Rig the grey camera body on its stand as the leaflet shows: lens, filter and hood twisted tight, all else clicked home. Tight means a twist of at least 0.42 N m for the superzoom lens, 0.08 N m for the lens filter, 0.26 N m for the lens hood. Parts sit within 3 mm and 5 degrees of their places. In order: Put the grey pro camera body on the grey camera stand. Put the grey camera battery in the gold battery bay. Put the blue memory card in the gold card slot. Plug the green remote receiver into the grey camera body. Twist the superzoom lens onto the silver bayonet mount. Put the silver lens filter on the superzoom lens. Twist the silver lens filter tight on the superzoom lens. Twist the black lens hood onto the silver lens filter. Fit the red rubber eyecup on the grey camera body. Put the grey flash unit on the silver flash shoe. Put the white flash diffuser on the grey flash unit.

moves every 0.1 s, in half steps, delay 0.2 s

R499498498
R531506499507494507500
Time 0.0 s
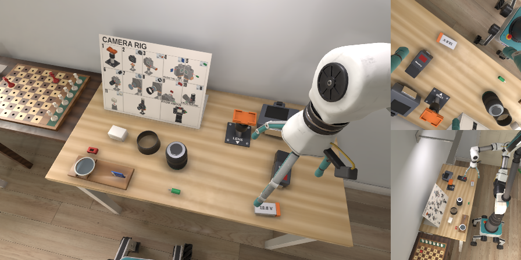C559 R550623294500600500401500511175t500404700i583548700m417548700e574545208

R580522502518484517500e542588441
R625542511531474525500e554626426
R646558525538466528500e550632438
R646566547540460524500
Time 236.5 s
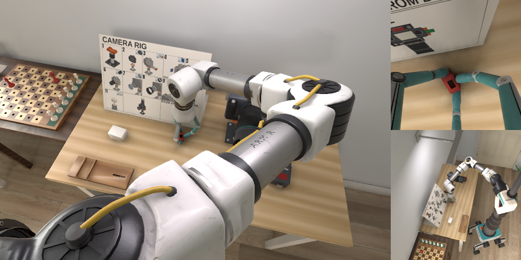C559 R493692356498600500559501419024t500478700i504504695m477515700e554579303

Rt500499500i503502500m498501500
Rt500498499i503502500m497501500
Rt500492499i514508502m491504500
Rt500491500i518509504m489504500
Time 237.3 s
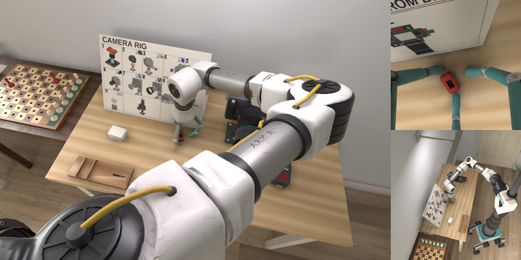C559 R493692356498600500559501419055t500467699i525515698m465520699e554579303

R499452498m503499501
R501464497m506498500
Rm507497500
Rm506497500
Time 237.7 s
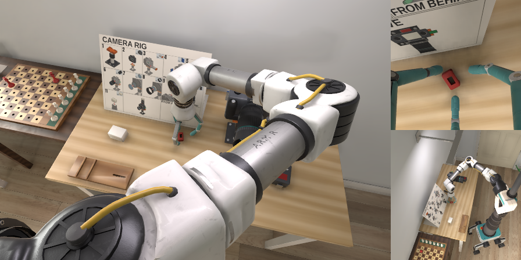C559 R493686356498600500559501419056t500468699i528516699m466519700e555577301

hold
hold
R494486487502500474500
R488478479504500449500
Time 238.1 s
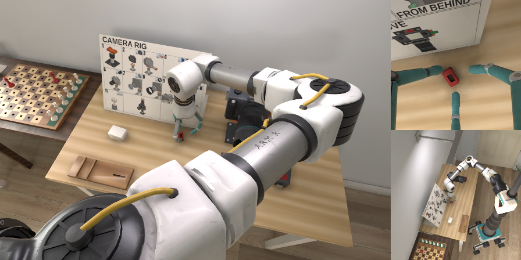C559 R493686356498600500559501419052t500468699i528516699m472516700e555577301

R478470478507498428500e411512593
R474472483510500421500e382518608
R472472490511500418500e360524610
R468476492511500418500e343526604
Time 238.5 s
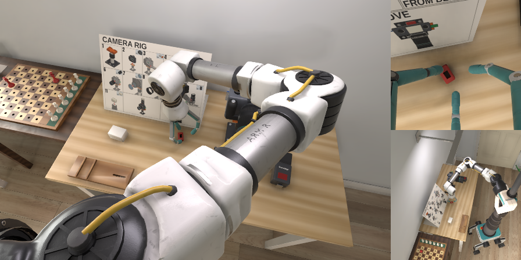C559 R493683353526597502557487419052t500468699i528516699m472516700e543579314

R465480494509500420500e320520598
R462484497509500420500e297508589
R459486503509500420500e279504573
R458490509509500424500e281512547
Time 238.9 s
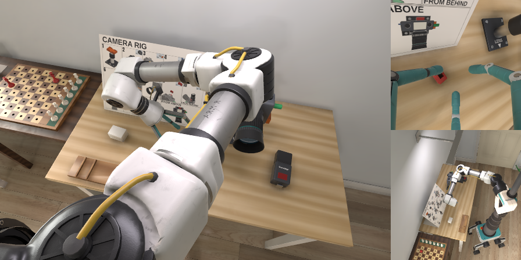C559 R490678352571570507544464418052t500468699i528516699m472516700e514582332

R469504511509500441500e330528519
R484516508507498464500
R497518502503498483500
R502510499
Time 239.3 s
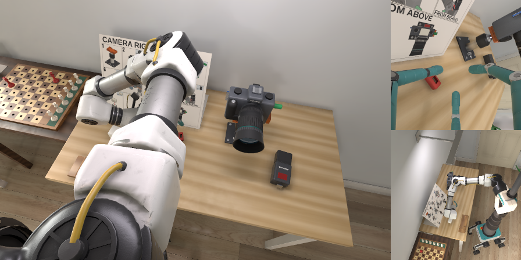C559 R486676354591540509529454416052t500468699i528516699m472516700e483585338

hold
hold
hold
R509530499
